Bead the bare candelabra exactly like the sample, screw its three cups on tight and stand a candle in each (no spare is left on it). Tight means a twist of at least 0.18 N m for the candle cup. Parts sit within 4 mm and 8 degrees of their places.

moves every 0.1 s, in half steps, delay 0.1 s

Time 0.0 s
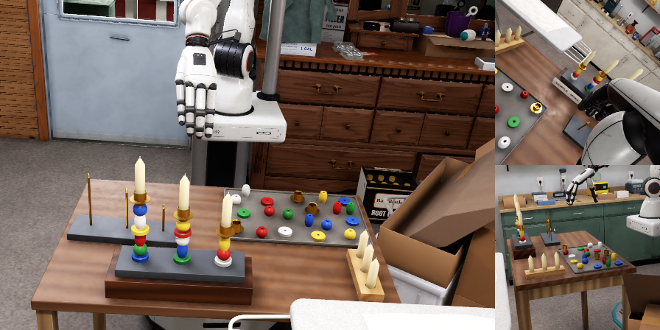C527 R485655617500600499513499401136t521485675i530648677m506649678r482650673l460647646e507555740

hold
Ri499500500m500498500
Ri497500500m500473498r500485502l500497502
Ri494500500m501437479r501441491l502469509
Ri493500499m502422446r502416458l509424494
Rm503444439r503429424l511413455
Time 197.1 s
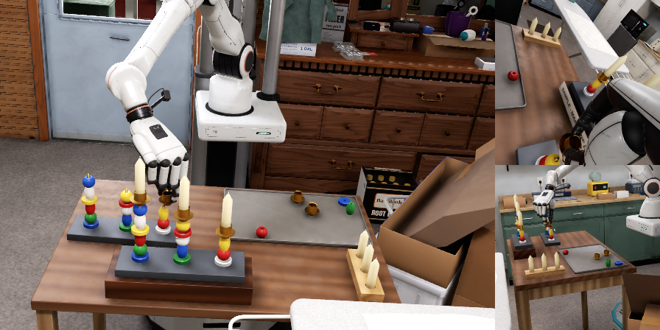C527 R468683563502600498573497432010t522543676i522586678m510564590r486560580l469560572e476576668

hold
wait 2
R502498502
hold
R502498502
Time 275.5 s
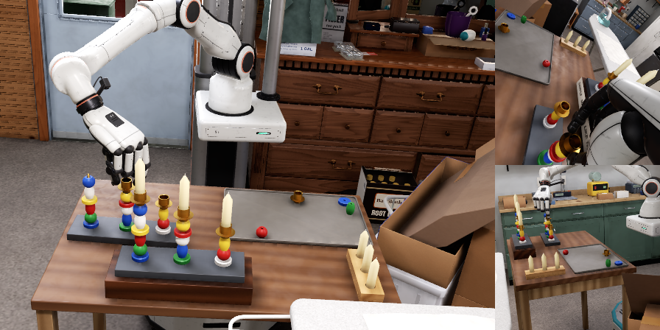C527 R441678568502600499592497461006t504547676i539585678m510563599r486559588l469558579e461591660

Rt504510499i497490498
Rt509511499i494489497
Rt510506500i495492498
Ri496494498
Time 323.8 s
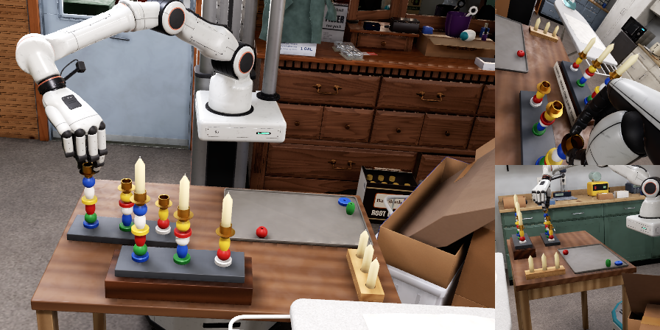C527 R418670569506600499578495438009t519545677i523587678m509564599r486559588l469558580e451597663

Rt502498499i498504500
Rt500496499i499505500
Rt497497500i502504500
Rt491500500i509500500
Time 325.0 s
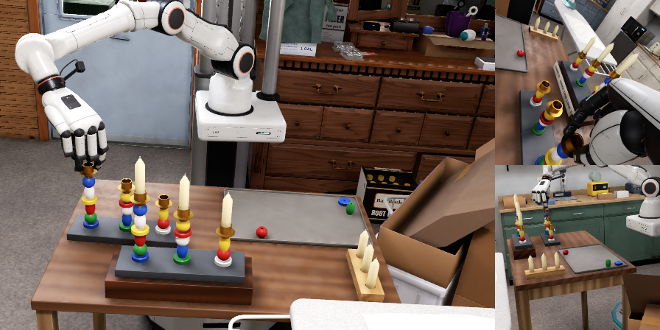C527 R417670569506600499578495438000t503553677i537578678m509564599r486559588l469558580e451597663

Rt512506499i495496498
Rt513507498i494496497
Rt513507498i493496497
Rt514508497i493495497
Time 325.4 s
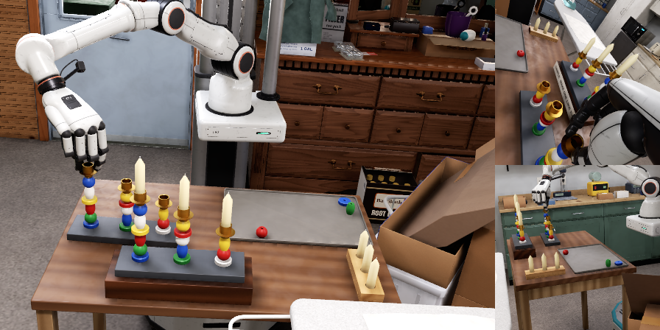C527 R418670569506600499578495438004t509548677i531583678m509564599r486559588l469558580e451597663

Rt513510497i493493497
Rt512511497i495492497
R502498502
Rt502499499i498502500
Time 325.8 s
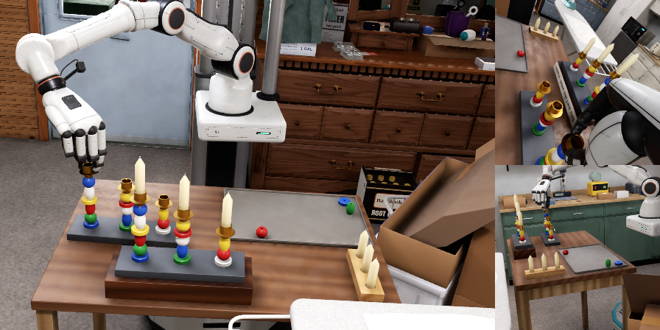C527 R418670569506600499578495438009t519545677i523587678m509564599r486559588l469558580e451597663

Rt500496499i499505500
Ri501505500
Rt493499500i506503500
Rt487503500i513498500
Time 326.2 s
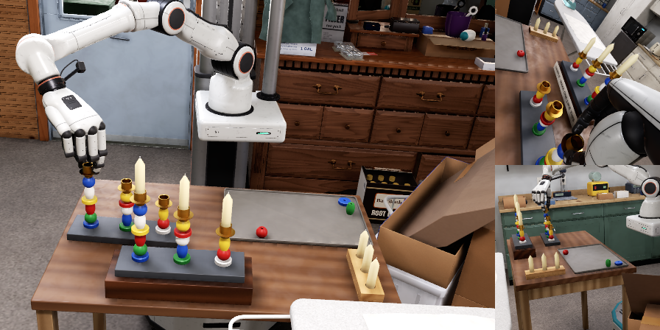C527 R418670569506600499578495438015t518542676i524592678m510564599r486559588l469558580e451597663

Rt483508500i515492500
Rt488510500i512490500
Rt496510500i504491499
Rt505511499i497490498
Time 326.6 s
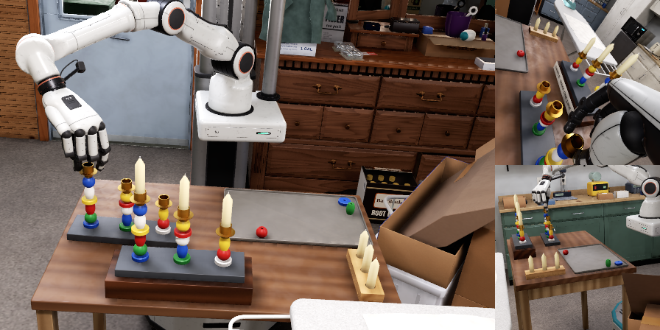C527 R418670569506600499578495438001t501550676i540582678m509564599r486559588l469558580e451597663

Rt510511499i494489497
Rt511508500i495493499
Rt510506500
Rt511506499i495496498
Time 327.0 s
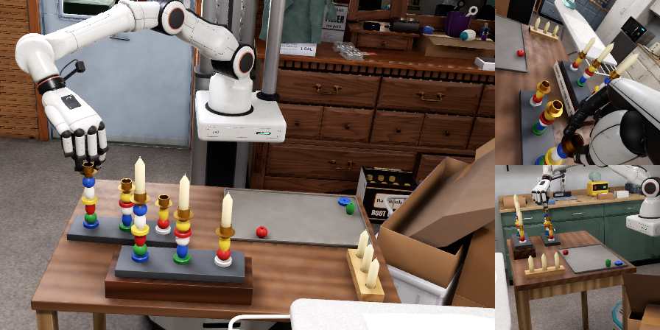C527 R417670569506600499578495438000t504551677i536579678m509564599r486559588l469558580e451597663

Rt512507498i495496497
Rt513507498i494496497
Rt513508497i493495497
Rt513509497i493494497
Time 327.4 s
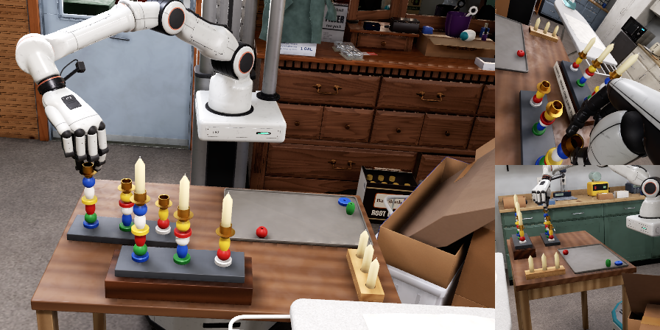C527 R418670569506600499578495438005t510547677i530584678m509564599r486559588l469558580e451597663

Rt513510497i494493497
Ri496491497
Rt504500500i497502500
Rt501497499i499504500
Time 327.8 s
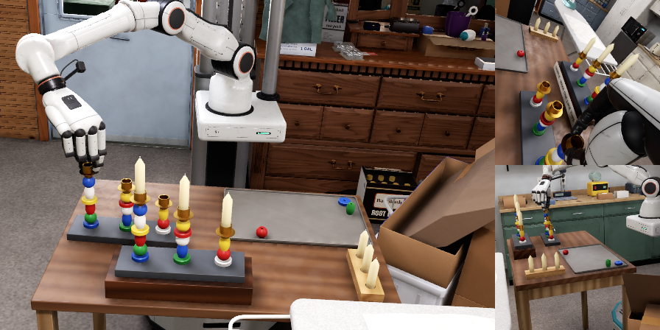C527 R418670569506600499578495438010t520544677i522588678m510564599r486559588l469558580e451597663

Rt500496500i500505500
Rt496497500i504503500
Rt489501500i510500500
Rt484506500i515494500
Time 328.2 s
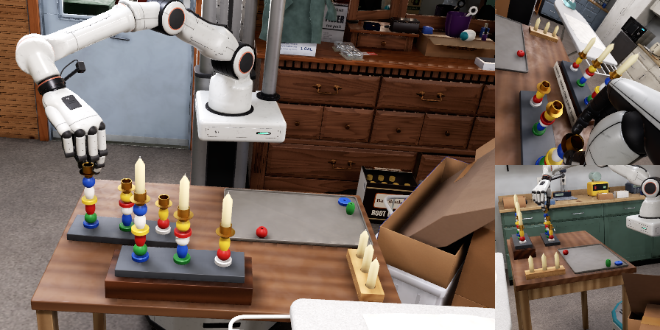C527 R418670569506600499578495438015t515541677i527591678m509564599r486559588l469558580e451597663

Rt485510500i514491500
Rt492510499i507491499
Rt501511499i499491498
Rt508511499i494490498
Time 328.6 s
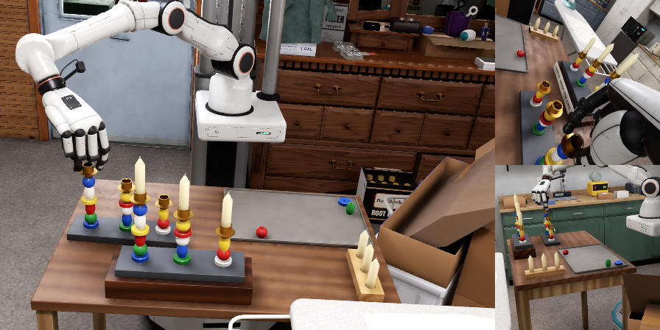C527 R418670569506600499578495438000t501551676i539580677m509564599r486559588l469558580e451597663

Rt510511499i494490498
R504498502t511507500i496495499
Rt511506499
Rt512506499i495496497
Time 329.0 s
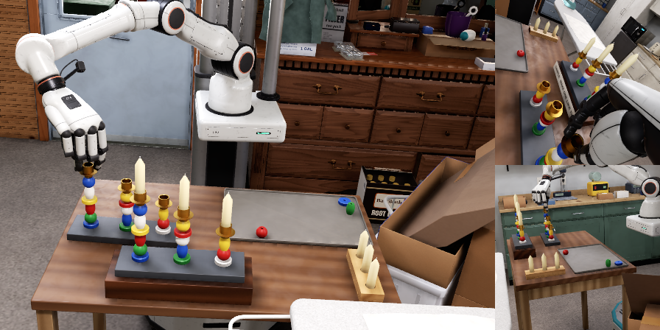C527 R417670569506600499578495438000t504551677i535580678m509564599r486559588l469558580e451597663

Rt513507498i494496497
Rt514507498i494495497
Rt514509497i494494497
Rt513510497i494493497
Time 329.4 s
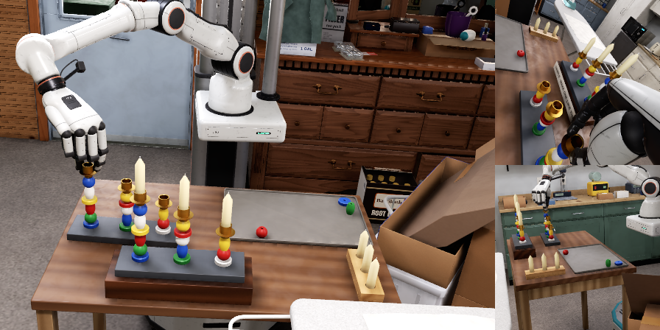C527 R418670569506600499578495438006t511546677i529584678m509564599r486559588l469558580e451597663

Rt512511497i495492497
Ri497491497
Rt503498499i498503500
Rt500496499i499506500
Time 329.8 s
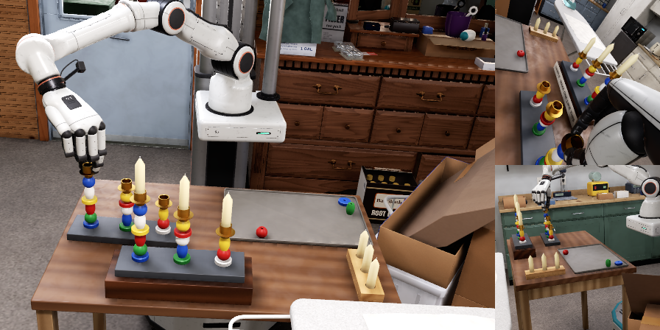C527 R418670569506600499578495438009t520545677i522587678m509564599r486559588l469558580e451597663

Rt498496500i502505500
Rt491499500i507502500
Rt485504500i513496500
Rt484509500i515492500
